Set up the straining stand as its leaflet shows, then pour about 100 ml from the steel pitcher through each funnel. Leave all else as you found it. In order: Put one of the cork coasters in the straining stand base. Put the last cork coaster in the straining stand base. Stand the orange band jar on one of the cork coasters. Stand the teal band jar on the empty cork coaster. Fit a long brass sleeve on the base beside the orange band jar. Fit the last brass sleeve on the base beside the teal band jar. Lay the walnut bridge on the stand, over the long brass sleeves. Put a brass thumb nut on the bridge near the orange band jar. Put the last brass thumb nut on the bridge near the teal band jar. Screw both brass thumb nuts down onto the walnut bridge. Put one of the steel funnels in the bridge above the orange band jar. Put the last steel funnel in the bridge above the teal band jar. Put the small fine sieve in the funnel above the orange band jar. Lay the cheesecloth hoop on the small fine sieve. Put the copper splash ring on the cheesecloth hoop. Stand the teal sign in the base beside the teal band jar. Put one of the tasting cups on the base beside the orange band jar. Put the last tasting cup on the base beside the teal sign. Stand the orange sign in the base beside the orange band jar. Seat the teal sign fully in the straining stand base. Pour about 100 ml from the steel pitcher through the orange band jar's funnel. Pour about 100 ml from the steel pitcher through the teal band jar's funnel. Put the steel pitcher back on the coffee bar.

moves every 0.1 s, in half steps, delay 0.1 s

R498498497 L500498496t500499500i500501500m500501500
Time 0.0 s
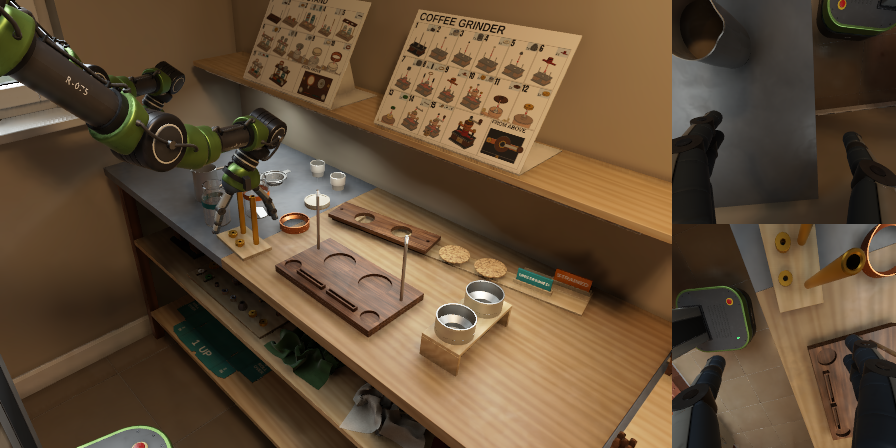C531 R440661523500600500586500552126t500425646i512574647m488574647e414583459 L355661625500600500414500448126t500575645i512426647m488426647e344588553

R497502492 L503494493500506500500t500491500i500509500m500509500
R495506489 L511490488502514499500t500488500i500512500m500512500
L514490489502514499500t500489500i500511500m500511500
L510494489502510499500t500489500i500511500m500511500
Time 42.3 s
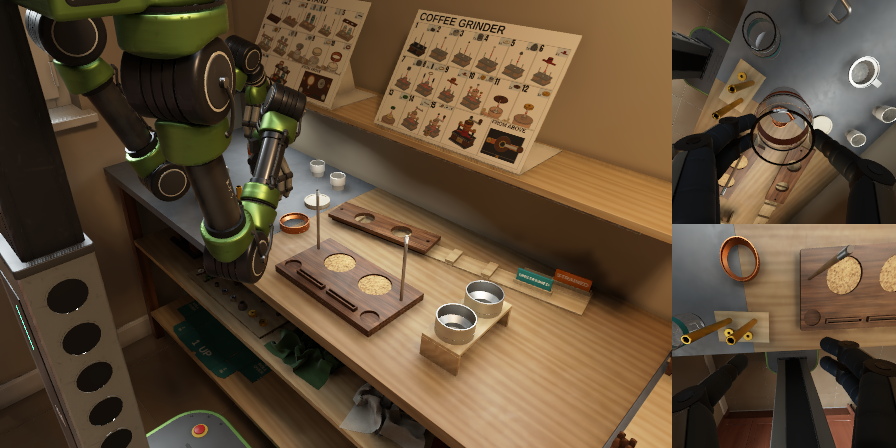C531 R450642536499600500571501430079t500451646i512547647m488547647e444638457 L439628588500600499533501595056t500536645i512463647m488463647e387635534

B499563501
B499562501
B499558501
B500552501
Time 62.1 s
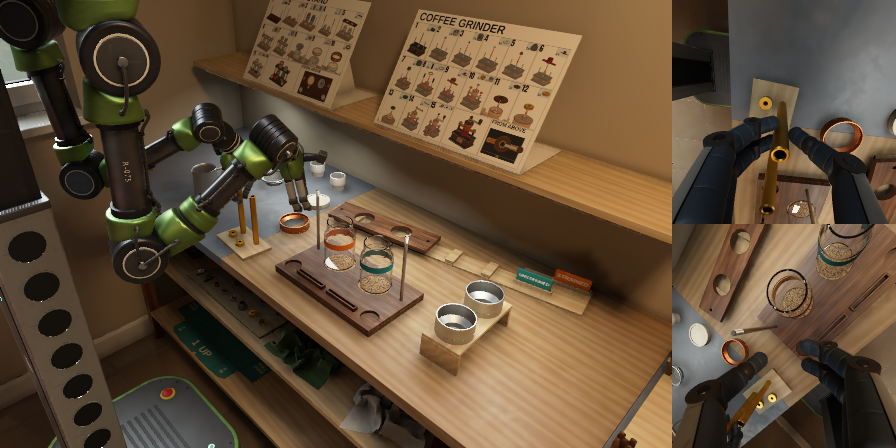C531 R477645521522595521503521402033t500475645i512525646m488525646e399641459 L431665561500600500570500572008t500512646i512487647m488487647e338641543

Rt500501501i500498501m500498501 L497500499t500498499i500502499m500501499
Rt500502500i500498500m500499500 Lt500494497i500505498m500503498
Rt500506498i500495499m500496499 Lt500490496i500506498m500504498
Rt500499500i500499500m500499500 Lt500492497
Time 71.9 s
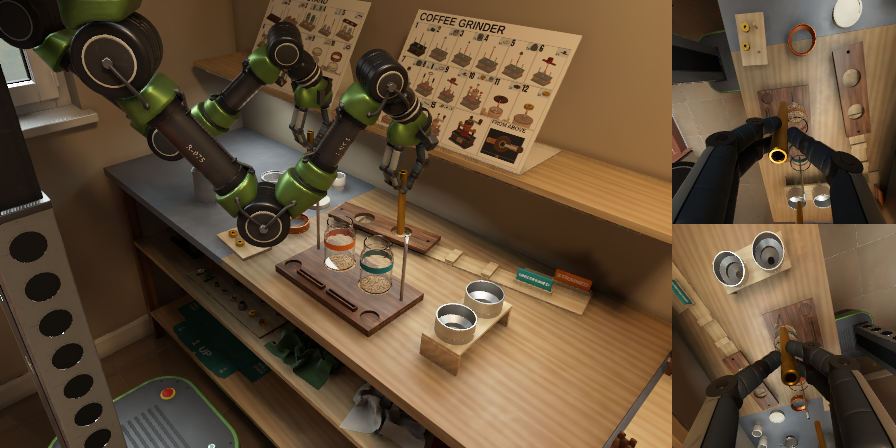C531 R530615483500600500414499449004t500490645i512510647m488512646e460625468 L481615535495600498586506551004t500510645i512489646m488489646e400610535

L502500503
L504500507501500497500
L506502506
L506502506500500496500
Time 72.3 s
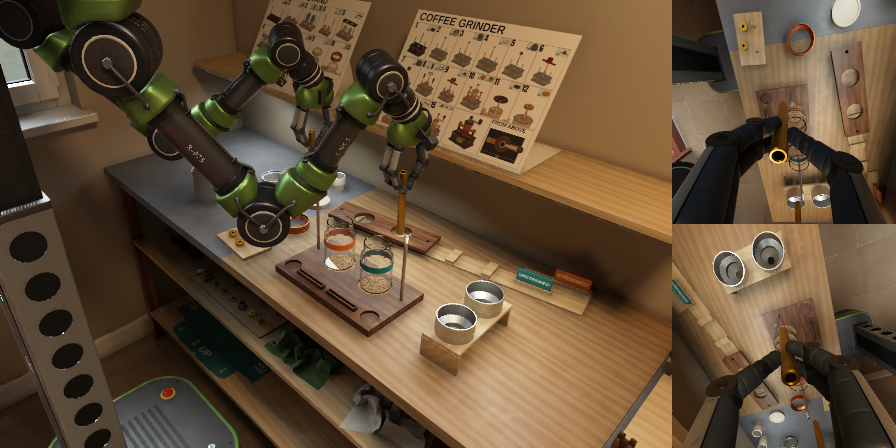C531 R530615483500600500414499449004t500490645i512510647m488512646e460625468 L483615536496600498586505551004t500510645i512489646m488489646e401610535

L506502506
L507502507
L504502507501500497500
L504504507
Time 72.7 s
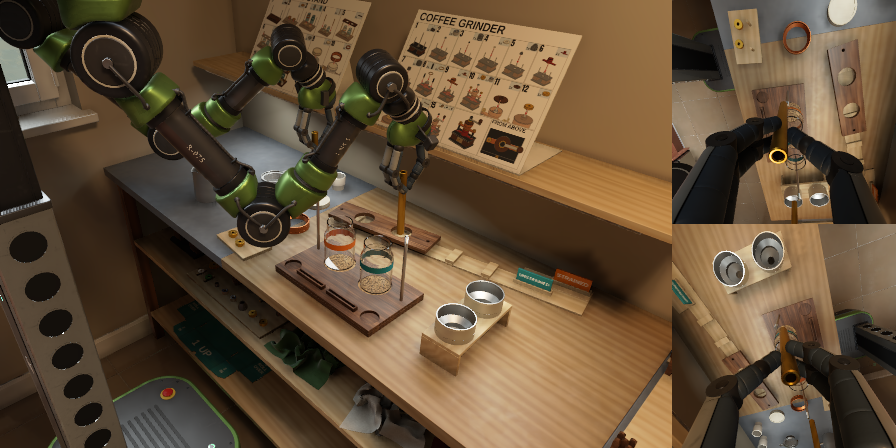C531 R530615483500600500414499449004t500490645i512510647m488512646e460625468 L484616537497600498586504551004t500510645i512489646m488489646e401610536

L502506503
L499508503499498498500
L498510501
L497510502
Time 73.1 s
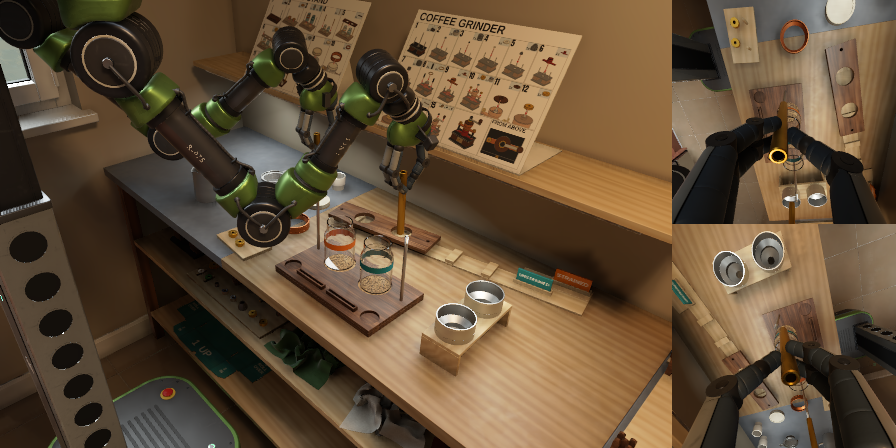C531 R530615483500600500414499449004t500490645i512510647m488512646e460625468 L485618538498600498586503551004t500510645i512489646m488489646e400611536

L496510500i500508497
L496508500
L497506499
L497502499
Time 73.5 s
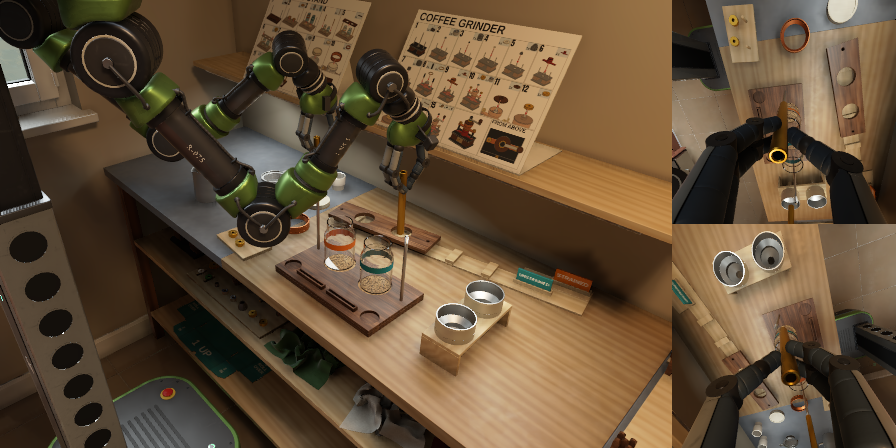C531 R530615483500600500414499449004t500490645i512510647m488512646e460625468 L485619538498600498586503552004t500510645i512489646m488489646e399612537

hold
hold
hold
L496506500
L496520500
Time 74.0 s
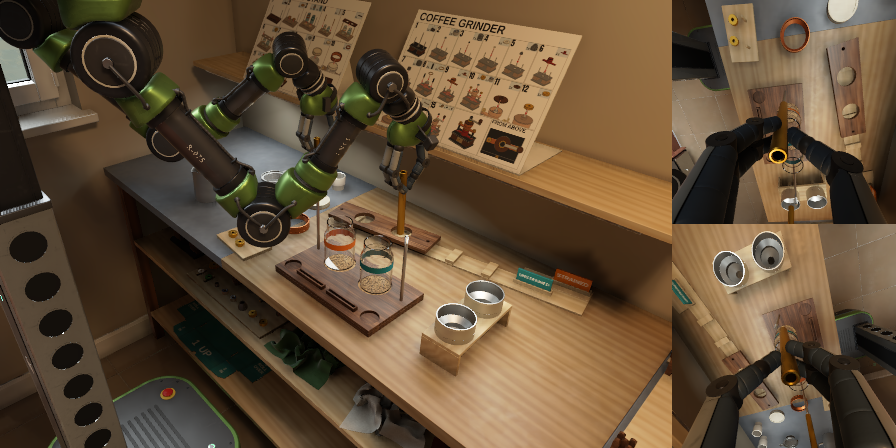C531 R530615483500600500414499449004t500490645i512510647m488512646e460625468 L485620538498600498586503552004t500510645i512489646m488489646e399612537

L496542500
L497562499
L497586499
L497600499
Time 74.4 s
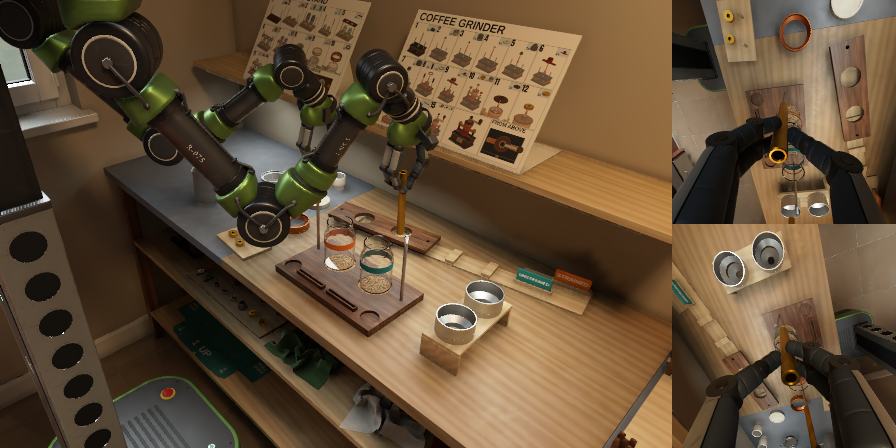C531 R530615483500600500414499449004t500490645i512510647m488512646e460625468 L485628538498600498586503552004t500510645i512489646m488489646e397614537

L496610500
L496608500
L496600500
L496588500
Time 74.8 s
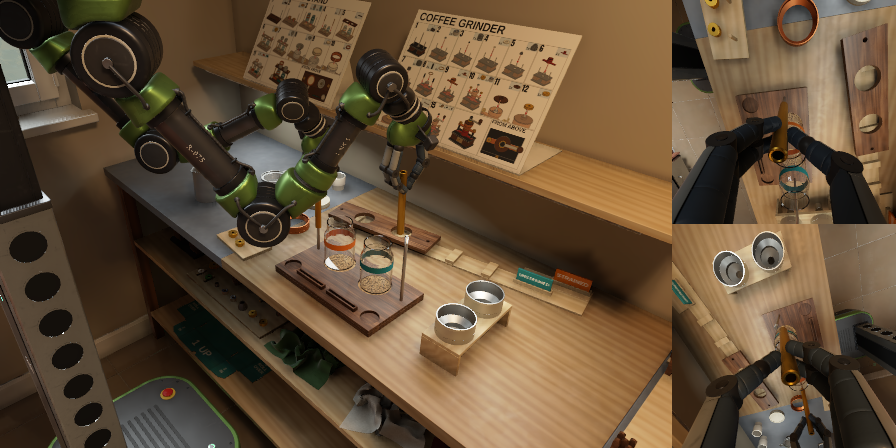C531 R530615483500600500414499449004t500490645i512510647m488512646e460625468 L485649538498600498586503552004t500510645i512489646m488489646e390621537

L496568500
L496550500
L497534499
L497524499
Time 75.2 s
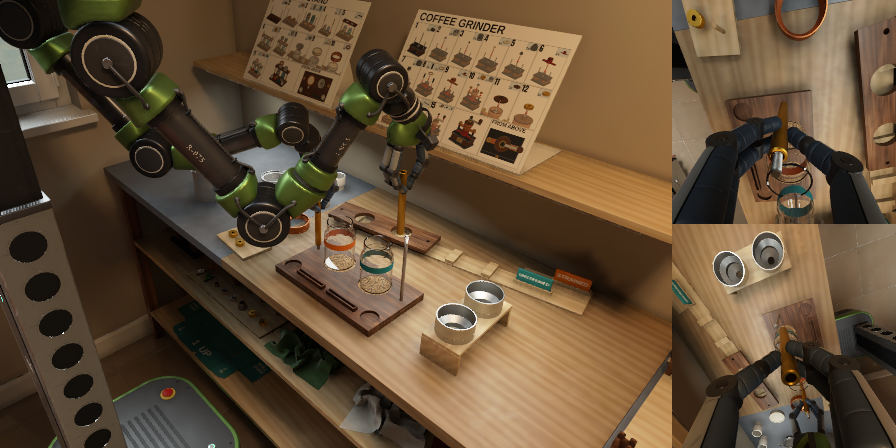C531 R530615483500600500414499449004t500490645i512510647m488512646e460625468 L485660538498600498586503552004t500510645i512489646m488489646e387623538

L496514500
hold
hold
hold
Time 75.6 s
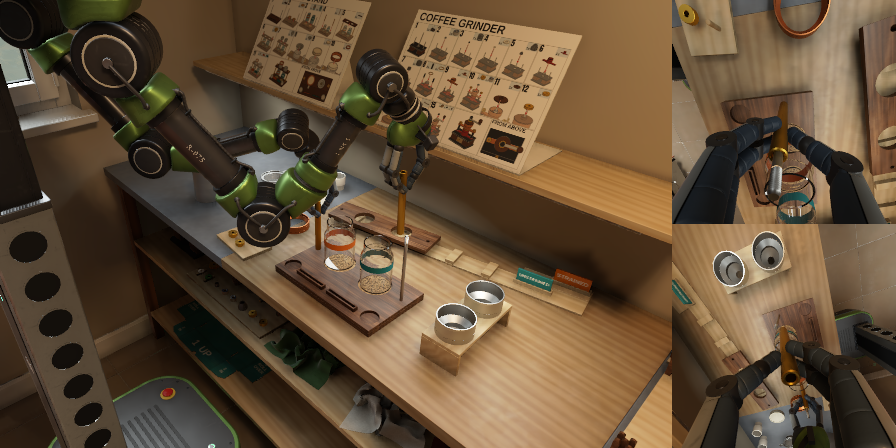C531 R530615482500600500414499449004t500490645i512510647m488512646e460625468 L485662538498600498586503551004t500510645i512489646m488489646e386623538

hold
R499498503
R502500503
R505500504498500501500
R508500505497500502500
R509500506
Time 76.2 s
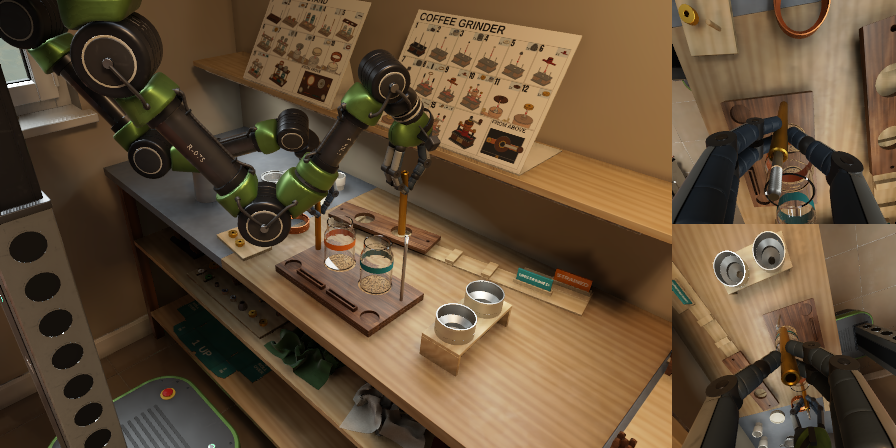C531 R532615483499600499414498449004t500490645i512510647m488512646e461624469 L485662538498600498586503552004t500510645i512489646m488489646e386623538

R509500506497500502500
R509500506
R509500506
R508502505498500501500
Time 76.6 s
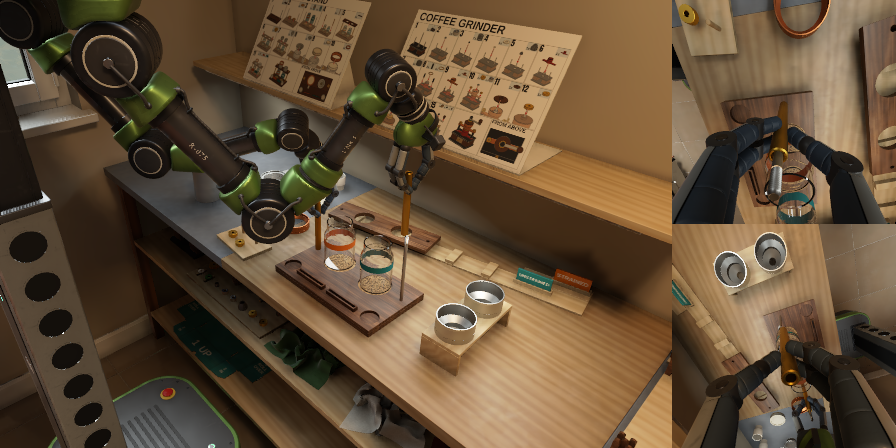C531 R534616484498600497414497449004t500490645i512510647m488512646e462623470 L485662538498600498586503552004t500510645i512489646m488489646e386623538

R505506504
R501508502
R498510501
R496510500
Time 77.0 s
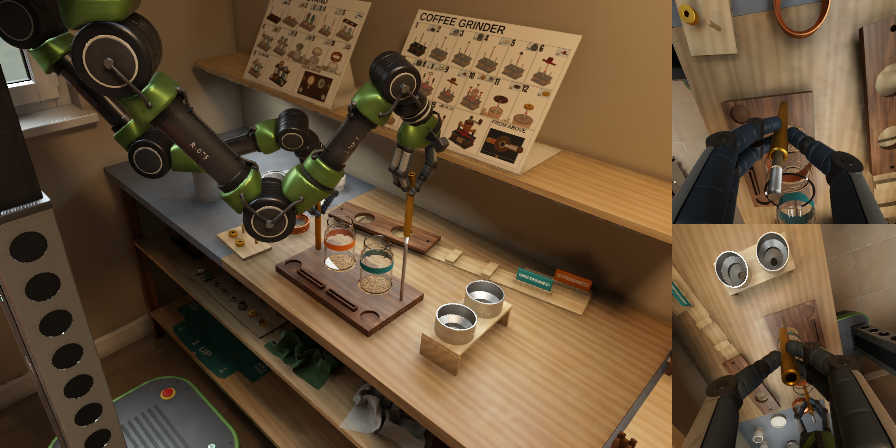C531 R535618485497600497414496449004t500490645i512510647m488512646e462623470 L485662538498600498586503552004t500510645i512489646m488489646e386623538

R496510500
R496508500
hold
hold
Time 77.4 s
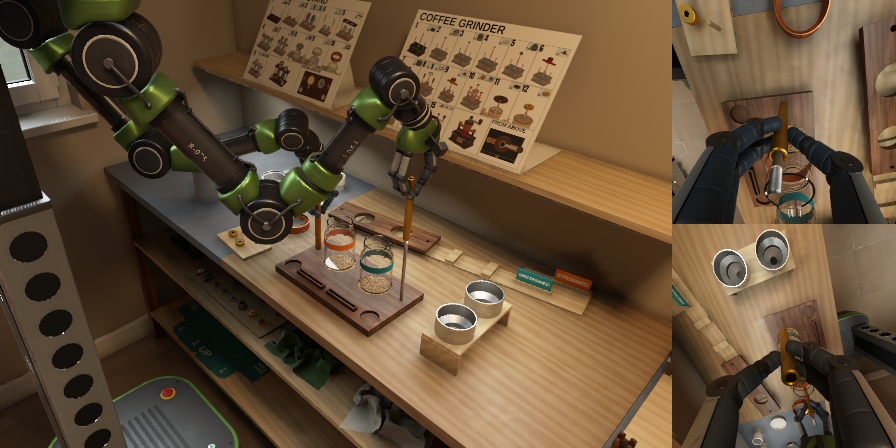C531 R535620485497600497414496449004t500490645i512510647m488512646e461624470 L485662538498600498586503552004t500510645i512489646m488489646e386623538

hold
R496508500
R496520500
R496542500
R497562499t500508497i500490496
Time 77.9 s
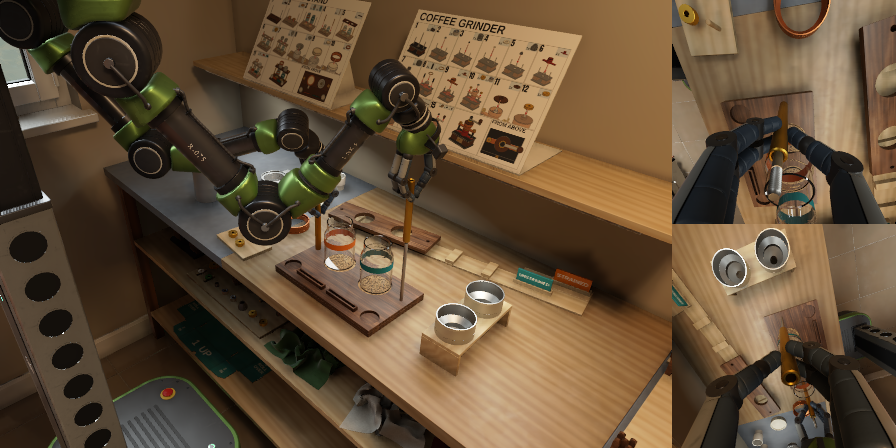C531 R535622485497600497414496449004t500490645i512510647m488512646e459626470 L485662538498600498586503552004t500510645i512489646m488489646e386623538

R498584501
R497600499
R496608500
R496608500499500498500
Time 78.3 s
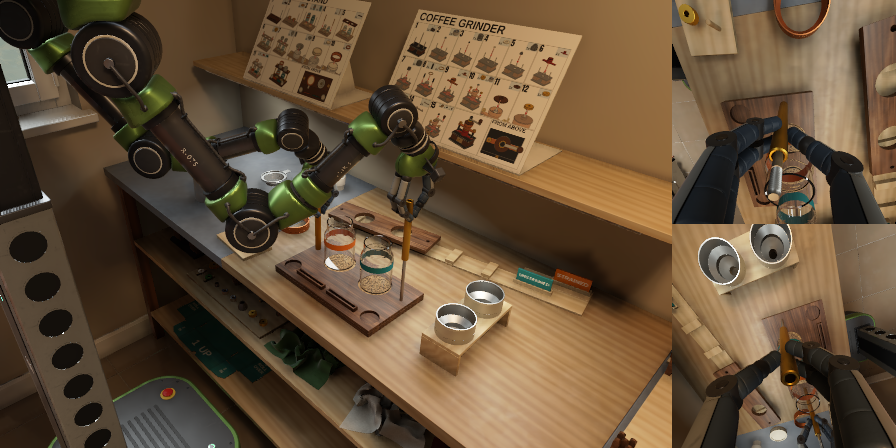C531 R535637485497600497414496449004t500490645i512510647m488512646e450631469 L485662538498600498586503552004t500510645i512489646m488489646e386623538

R496600500
R496588500
R496566500 Li500507498
R496548500
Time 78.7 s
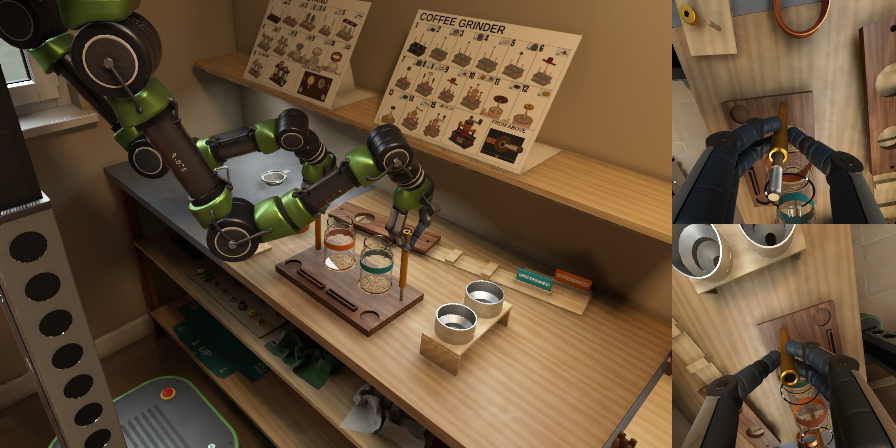C531 R535655485497600496414496449004t500490646i512510647m488511646e443634468 L485662538498600498586503552004t500510645i512489646m488489646e386623538

R497532499
R497524499
R497514499
hold
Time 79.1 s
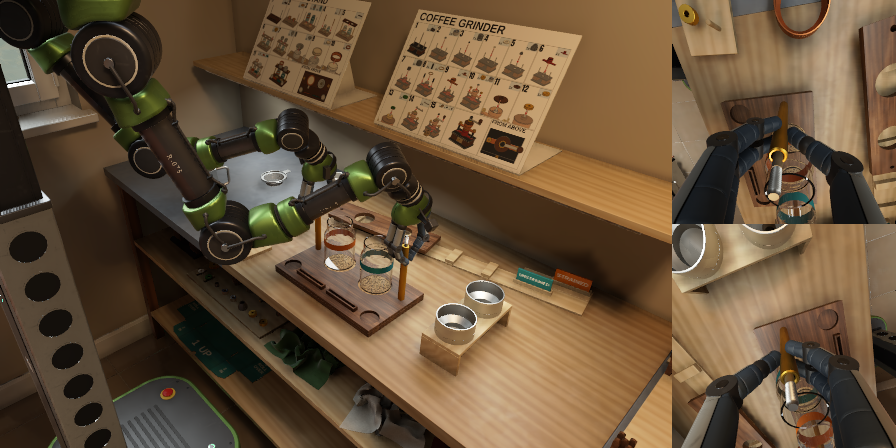C531 R535661485497600496414496449004t500490646i512510647m488511646e441635467 L485662538498600498586503552004t500510645i512489646m488489646e386623538

hold
hold
Rt500505498i500495498m500496498 Lt500496498i500504498m500504498
Rt500501500i500499500m500499500 Lt500500499i500500501m500501500
Rt500498500i500502500m500502500 Lt500501500i500498500m500498500
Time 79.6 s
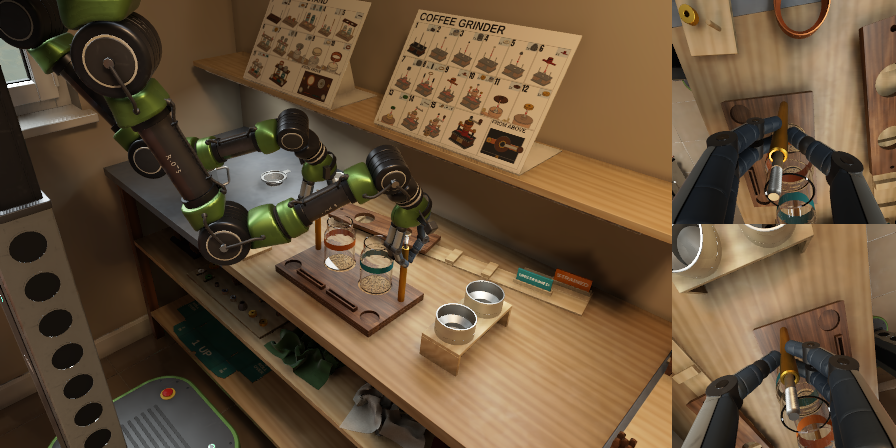C531 R535662485497600496414496449005t500489646i512510647m488512646e441635467 L485662538498600498586503552005t500511645i512489646m488489646e386623538

Rt500497500i500503500m500503500 Lt500502500i500497500m500497500
Rt500496500i500504500m500504500 Lt500503500i500496500m500496500
Rt500491500i500508500m500508500 Lt500509500i500492500m500492500
Rt500484500i500516500m500516501 Lm500492500
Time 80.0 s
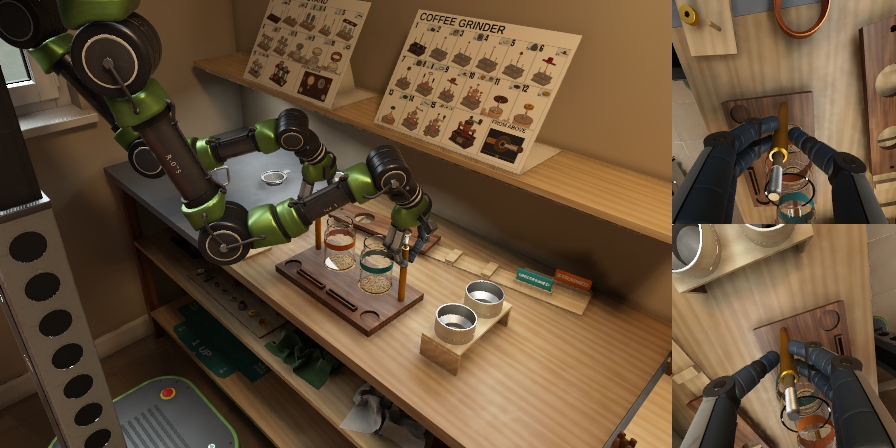C531 R535662485497600496414496449012t500485646i512514647m488515646e441635467 L485662538498600498586503552012t500514645i512485647m488485646e386623538

Rt500479500i500522500m500522501 Lm500495500
Rt500475499i500526499m500526500 Lt500503500
Rt500474500i500527500m500528500
Rt500475500i500525500m500526500
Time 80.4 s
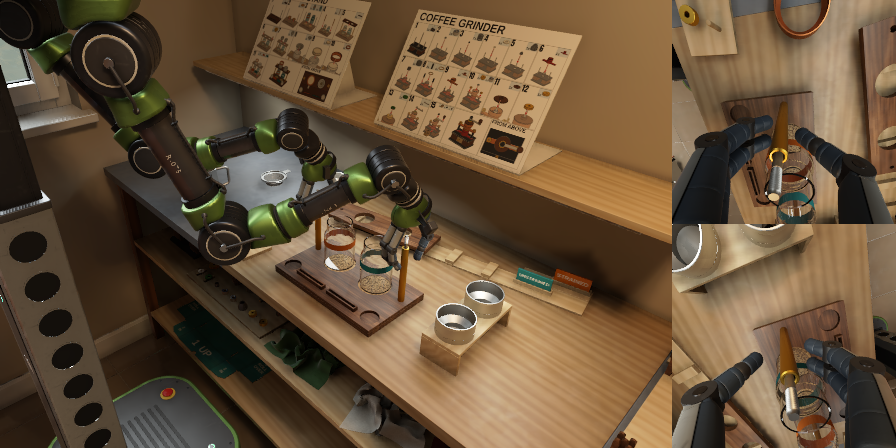C531 R535662485497600496414496449063t500460646i512538647m488540647e441635467 L485662538498600498586503552025t500521645i512479647m488479646e386623538

Rm500515500
Rm500506499
Rt500497499i500503499
hold
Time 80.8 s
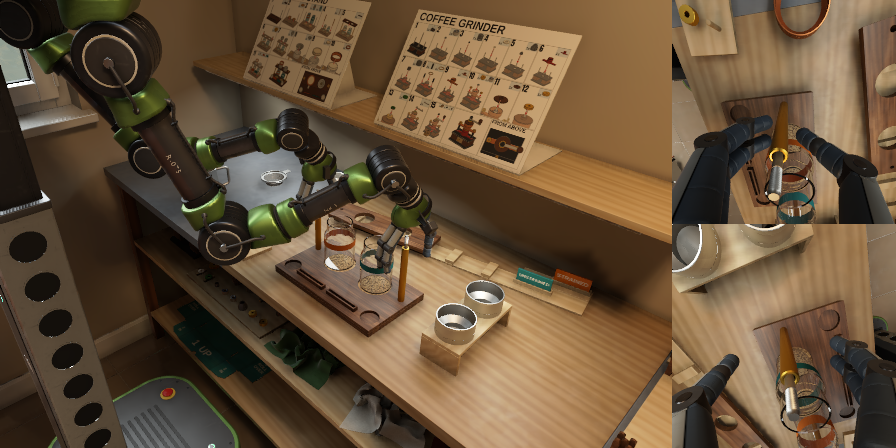C531 R535662485497600496414496449102t500440646i512558647m488559647e441635467 L485662538498600498586503552026t500522645i512479647m488479646e386623538

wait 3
R498492501 L497494499
R497482499 L497484499
R497460499 L497466499
R496436500 L498446501
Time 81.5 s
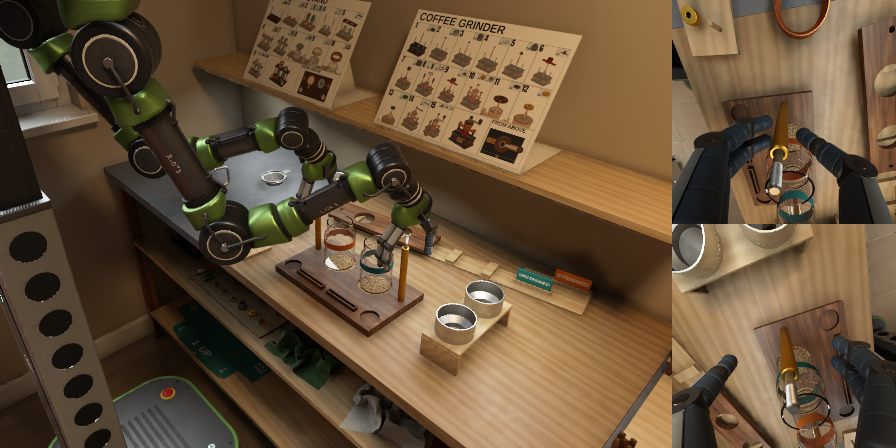C531 R535659485497600496414496449103t500439645i512559646m488559647e441635468 L485659538498600498586503552026t500522645i512479647m488479646e387623538

R498414504 L498426501
R497402509 L498410501
R498420537500496500500 L486416511
R496458581502490499500 L465438534
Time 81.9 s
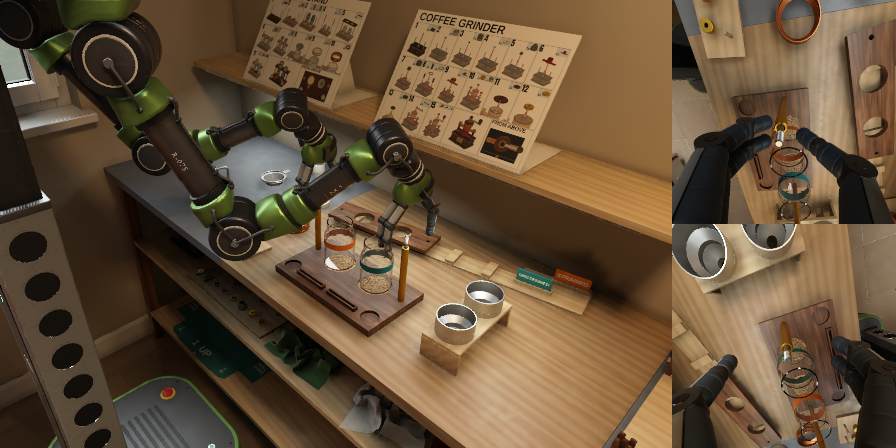C531 R535646486498600496414496449103t500439645i512559646m488559647e446633468 L485648538498600498586503552026t500522645i512479647m488479646e389621538

R493498621503486498500 L447468554
R490522642504484495500 L439488561
R487536646504482495500 L447498554
R486548645506480494500 L458502539
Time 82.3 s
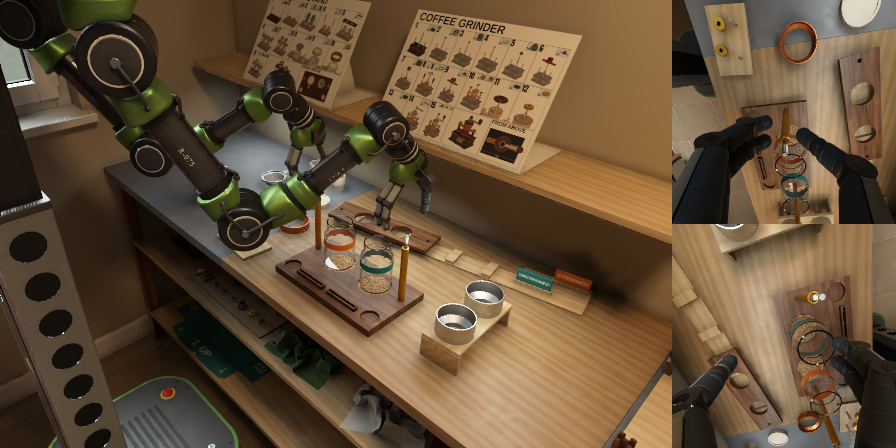C531 R534645506499600497418498442103t500439645i512559646m488559647e448631474 L477642546498600498586503552026t500522645i512479647m488479646e386624541

R485558638507480493500 L475500524
R484568634509480492500
R481578629511480491500
R478586624511480488500 L496500500
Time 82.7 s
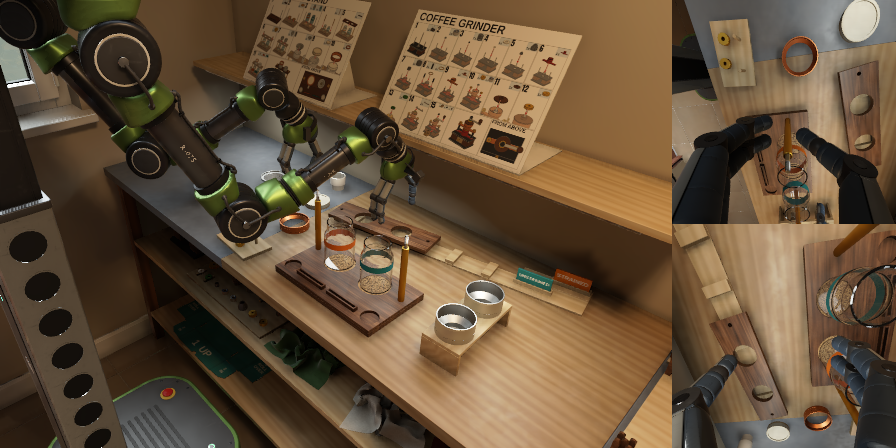C531 R532658533504600502427504432103t500439645i512559646m488559647e444632482 L473642550498600498586503551026t500522645i512479647m488479646e382626543

R476592618511480488500
R475596612511480488500
R478590602510482489500
R481578589508486490500
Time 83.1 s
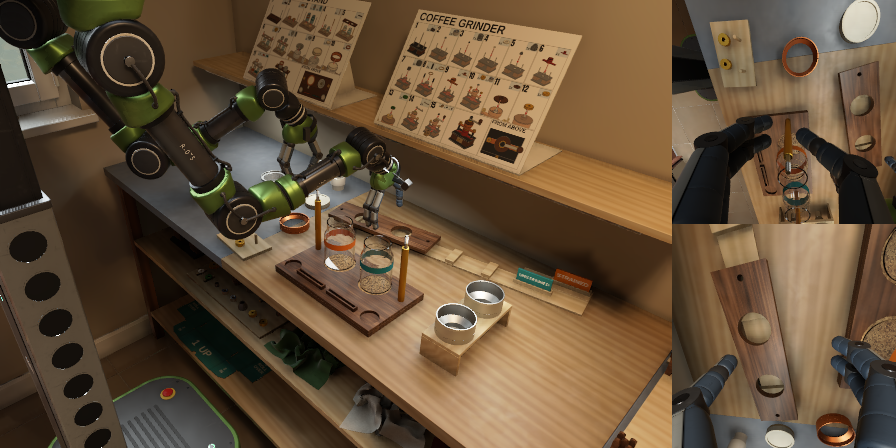C531 R528674553509599508436512424103t500439645i512559646m488559647e441632486 L473642550498600498586503552026t500522645i512479647m488479646e382626543

R486558571506488491500
R489538550506492494500
R493520530
R495508515
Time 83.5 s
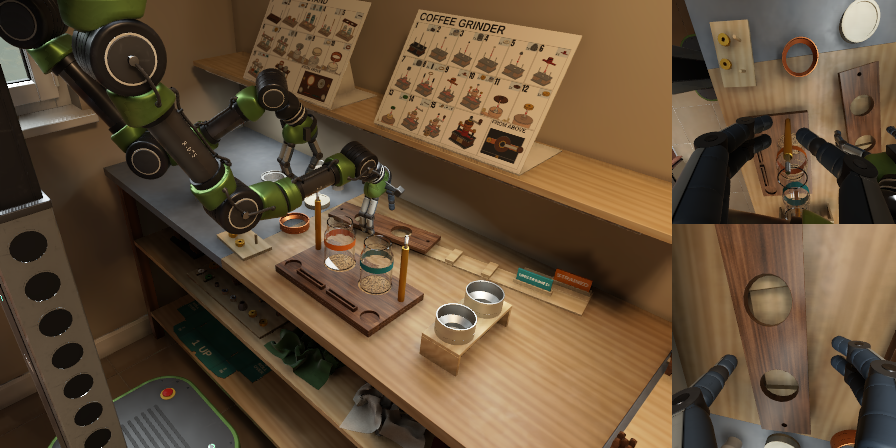C531 R526682563513599512441517421103t500439645i512559646m488559647e441631489 L473642550498600498586503552026t500522645i512479647m488479646e382626543

hold
hold
hold
R502500503494498506500
R508504509489498512500
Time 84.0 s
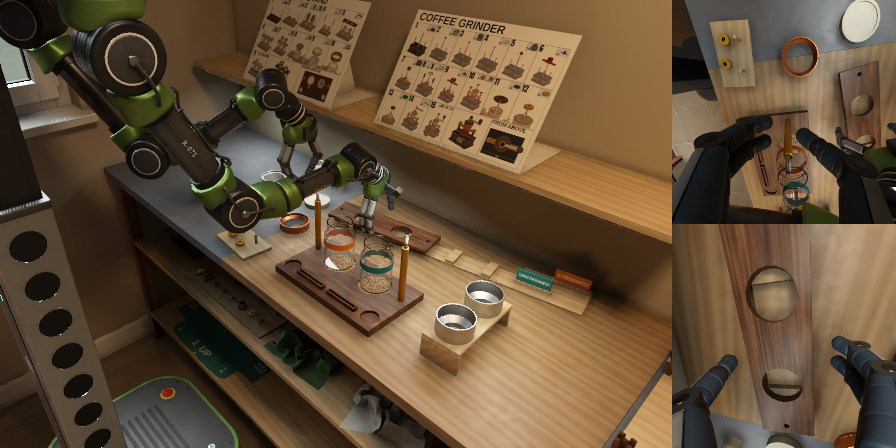C531 R526683564512599512441516421103t500439645i512559646m488559647e441631490 L473642550498600498586503552026t500522645i512479647m488479646e382626543

R514514515483500518500
R515526516480500520500
R510532512485500514500
R503530505
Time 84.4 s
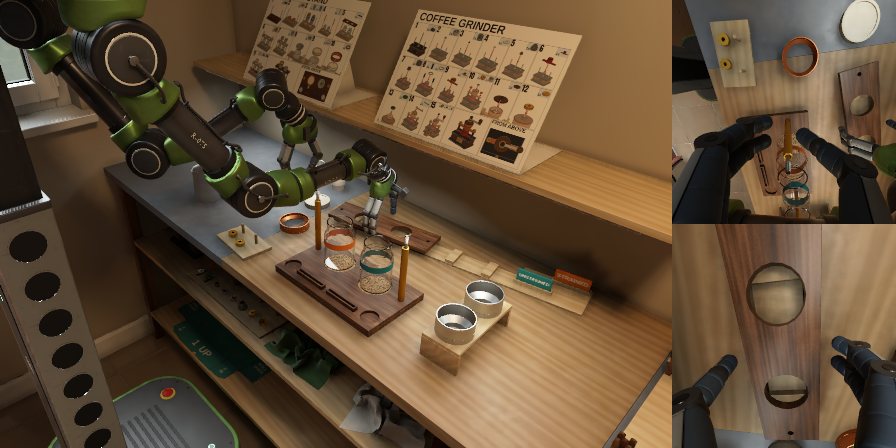C531 R529687567501600501441502419103t500439645i512559646m488559647e450624498 L473642550498600498586503552026t500522645i512479647m488479646e382626543

R497520499
R496508498500500500500
hold
hold
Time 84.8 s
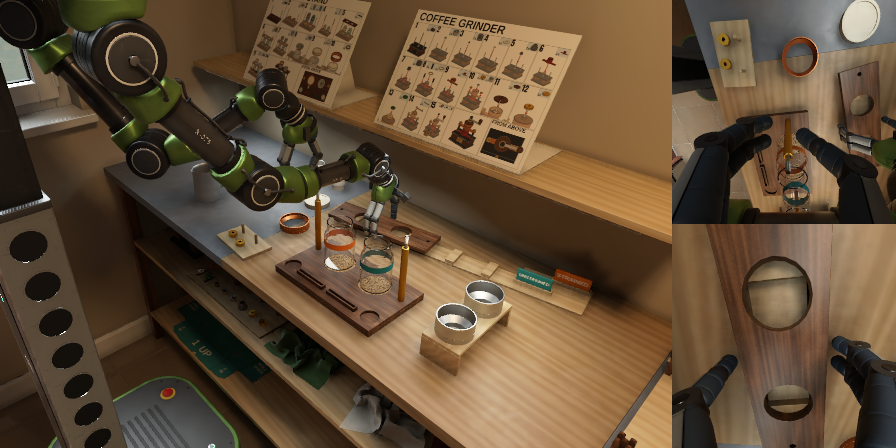C531 R529690567500600500441500419103t500439645i512559646m488559647e451623498 L473642550498600498586503552026t500522645i512479647m488479646e382626543

hold
L498498501
hold
R497496499
hold
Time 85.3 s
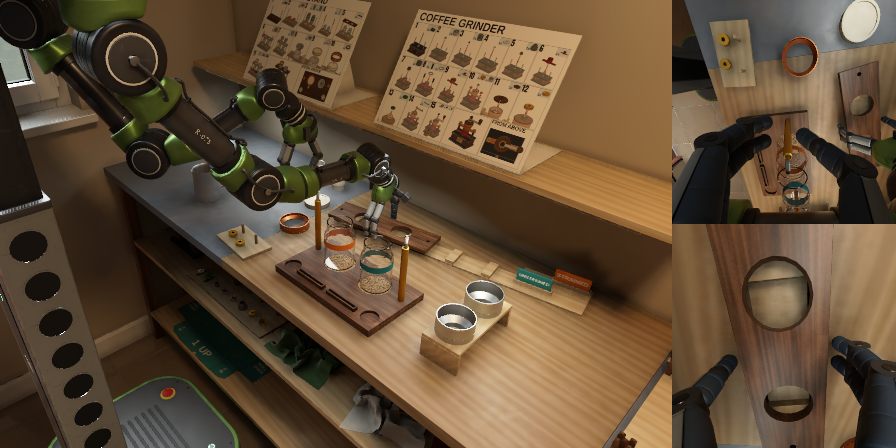C531 R529690567500600500441501419103t500439645i512559646m488559647e451623498 L473642550498600498586503552026t500522645i512479647m488479646e382626543

R497496499
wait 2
Rt500509500i500491500m500492500 Lt500506501i500494500m500494501
Rt500513500i500487500m500488500
Rt500512500i500487500m500488500 Lt500505500m500495500
Ri500494500m500488500
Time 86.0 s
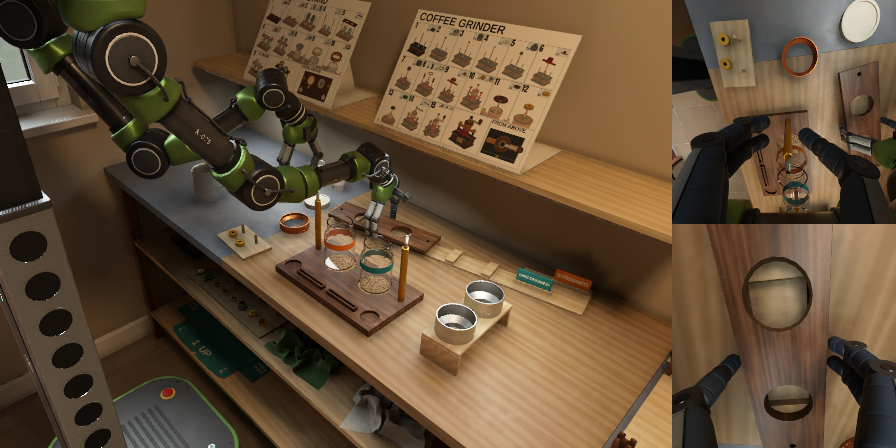C531 R529690567500600500441500419087t500447645i512551646m488552647e451623498 L473642550498600498586503552035t500527646i512474647m488475647e382626543

Rt500507500m500496500
Rt500521499i500484500m500486500
Rt500534496i500474499m500476499
Rt500537494i500472498m500473498
R497494499502500496500t500537493i500470497m500471497 L494504502500498500500
R497490499507500493500i500469497 L488512503500492500500
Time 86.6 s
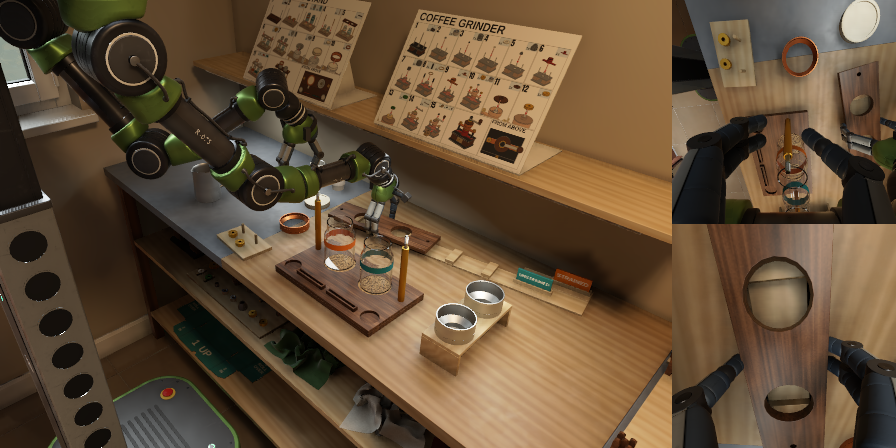C531 R529690567501600501441501419084t500450645i512551646m488551646e451623498 L473642550498600498586503552038t500528645i512473647m488473647e382626543

R494478487510500489500t500536494m500470497 L475528509499480498500
R492460469511500491500 L459546514496464498500
R491438446508500495500 L446568516494450499500
R495414427508500497500 L436592511496438500500
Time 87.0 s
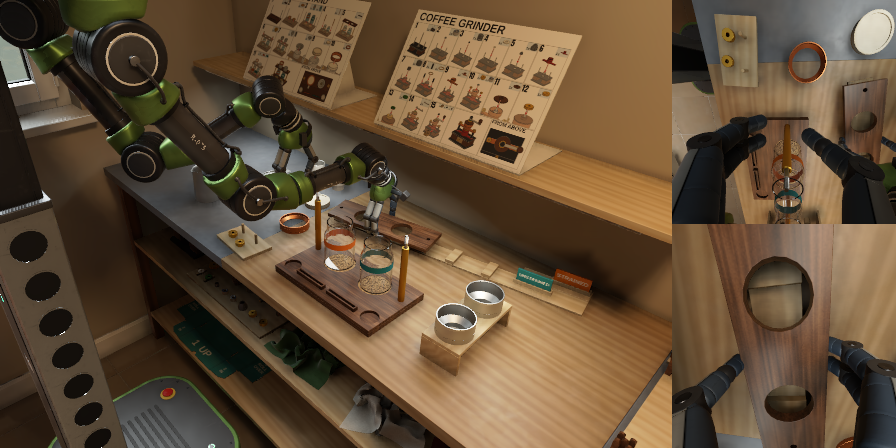C531 R529685562506600506441509420084t500450645i512551646m488551646e446628492 L468650552499600495575504566038t500528645i512473647m488473647e376630543

R500400412506502498500 L436602504501434502500
R505394401504504500500 L442598495506438501500
R510398394500504504500 L454578492508452502500
R514402389497502507500 L467554493506466501500
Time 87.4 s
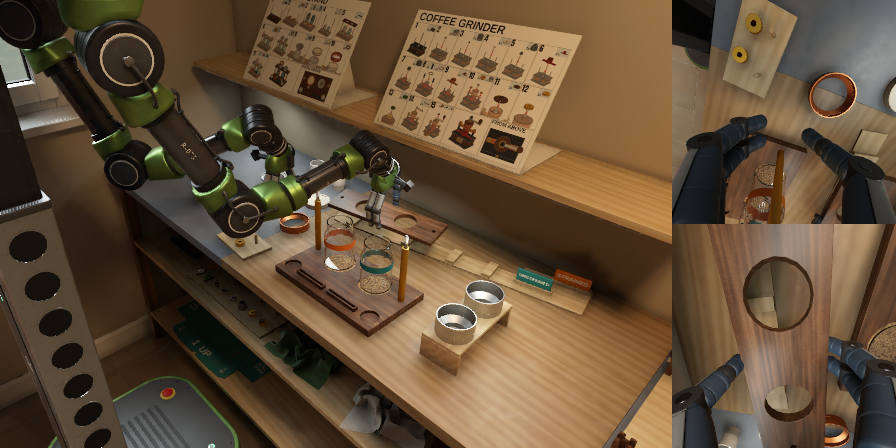C531 R530667546506599510440511421084t500450645i512551646m488551646e442632484 L458667552500600497546503589038t500528645i512473647m488473647e366634541

R513410384491500508500 L479532497503478501500
R512418383488498508500 L488514500
R510428391485498507500
R507438405489496505500
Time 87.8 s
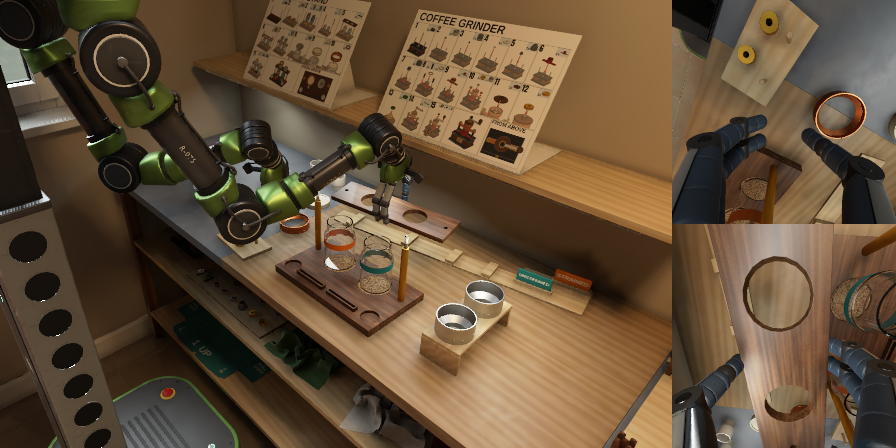C531 R532653526502600505440505420084t500450645i512551646m488551646e446631479 L455671552500600498537502593038t500528645i512473647m488473647e365635541

R505450427491498504500
R502462448
R500476471
R499486487
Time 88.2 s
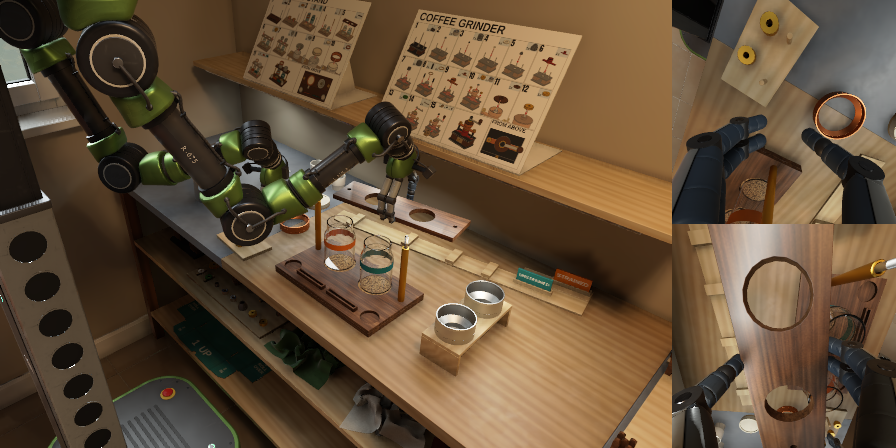C531 R533647516500600501440501420084t500450645i512551646m488551646e449630477 L455671552500600498537502593038t500528645i512473647m488473647e365635541

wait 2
R497496499
hold
R497494499 L497496499
R496486500e503486501 L497488499e503488501
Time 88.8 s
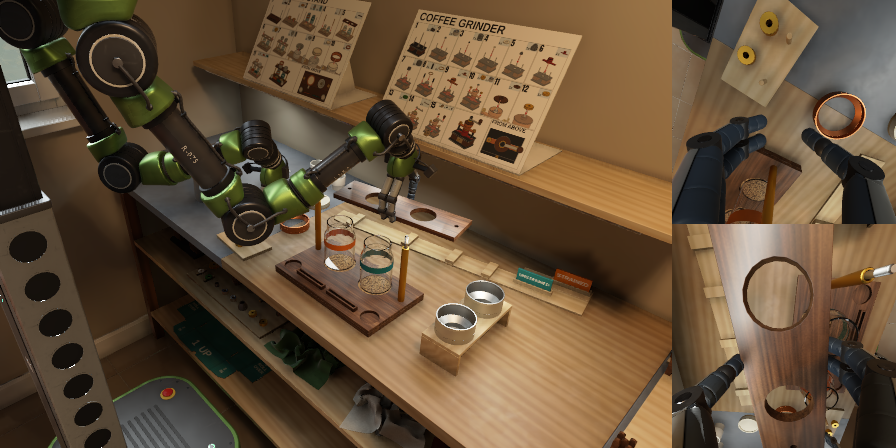C531 R533646515500600500440501420084t500450645i512551646m488551646e450630477 L455671552500600498537502593038t500528645i512473647m488473647e365635541

R496472500e503474501 L497474499e503474501
R496456500e503458501 L497458499e503458501
R497444499e506448501 L497446499e504450500
R497432499e508444502 L496434500e504446500
